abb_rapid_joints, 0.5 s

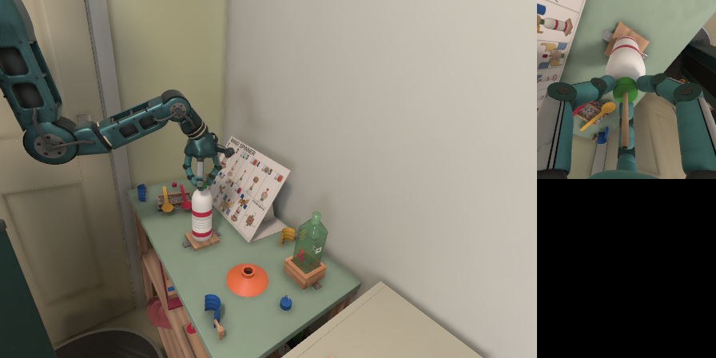R joints 49 1 114 8 -76 169, 331 -262 217, 0 0 -100, -80 60 0, 28, tips 0 -23 152, 19 11 152, -19 11 153. Torso joints 836. Base. Camera -305 -602 587, 88 19 -43, 26 -96 11
MoveAbsJ [48.6,1.2,113.6,7.8,-75.7,169.0], vmax, fine, tool0;
g_MoveTo 27.9;
Set_thumb [0.0,-23.0,152.4];
Set_index [19.3,11.1,152.1];
Set_middle [-18.6,10.7,152.6];
Set_torso [836.2];
Set_base [0.0,0.0,0.0];

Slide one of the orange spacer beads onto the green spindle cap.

MoveAbsJ [48.0,3.9,123.9,13.3,-83.0,163.0], vmax, fine, tool0;
g_MoveTo 39.6;
Set_thumb [0.0,-27.3,152.0];
Set_index [23.7,14.4,152.1];
Set_middle [-24.2,13.8,152.5];
